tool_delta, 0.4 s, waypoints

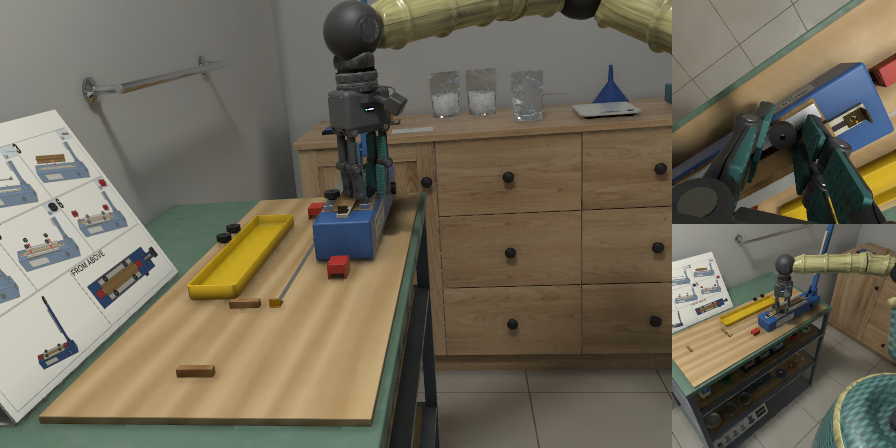R 23 250 1077, 0 100 0, -86 0 -51, 31. Base. Camera 353, -3 28 96, 100 10 0

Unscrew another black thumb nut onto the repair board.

R501500500500500596500
